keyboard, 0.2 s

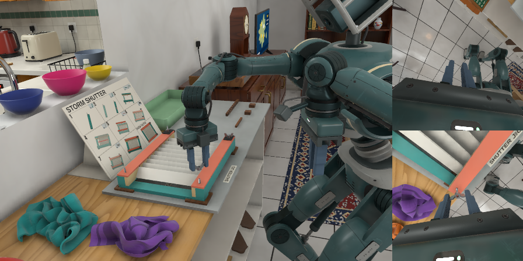R -17 486 891, 0 100 0, 88 0 48, 34. L 235 363 634, 0 100 0, -1 0 100, 18. Base. Camera 616, -2 39 92, 100 5 0

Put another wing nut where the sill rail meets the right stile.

R> a1 f7 x34
